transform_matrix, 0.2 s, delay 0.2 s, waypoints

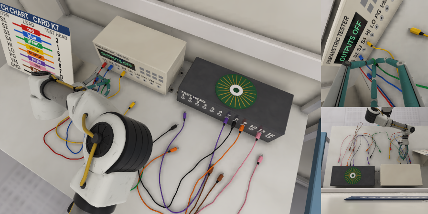R 673 145 55, 79 2 -62, -62 -1 -79, 8, tips 0 -8 198, 11 4 199, -10 4 199. Base. Camera 386 -288 724, 40 21 -89, 47 -88 0
matrix: 0.026 -0.617 0.787 0.673 -1.000 -0.015 0.022 0.145 -0.002 -0.787 -0.617 0.055; gripper: 0.008; thumb: 0.000 -0.008 0.198; index: 0.011 0.004 0.199; middle: -0.010 0.004 0.199
base: 0.000 0.000 0.000

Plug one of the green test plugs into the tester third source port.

matrix: 0.027 -0.617 0.786 0.696 -1.000 -0.015 0.022 0.144 -0.001 -0.787 -0.617 0.057; gripper: 0.000; thumb: 0.000 -0.002 0.196; index: -0.007 -0.001 0.192; middle: 0.006 -0.003 0.192
